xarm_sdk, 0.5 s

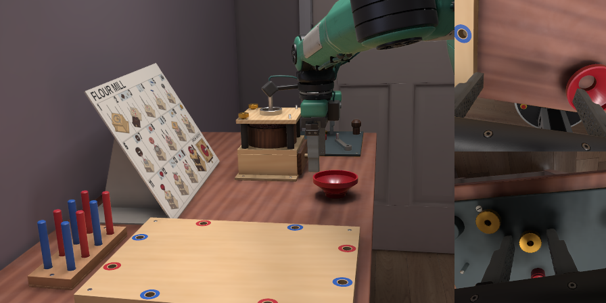R 472 -404 823, 0 0 -100, -100 -8 0, 40. L 428 248 925, 0 0 -100, -1 -100 0, 110. Base. Camera 317 1379 1253, 24 -93 -26, -97 -24 -6
right.set_servo_cartesian([472.0, -404.4, 822.6, -179.9, 0.2, -85.4])
right.set_gripper_position(310)
left.set_servo_cartesian([428.1, 247.8, 925.5, -180.0, 0.2, -0.6])
left.set_gripper_position(850)
base.move(0.0, 0.0, 0.0)

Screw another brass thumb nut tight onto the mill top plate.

right.set_servo_cartesian([472.2, -404.8, 828.5, -179.9, 0.2, -85.4])
right.set_gripper_position(1)
left.set_servo_cartesian([428.1, 247.7, 925.5, -180.0, 0.2, -0.6])
base.move(0.1, 0.0, 0.0)
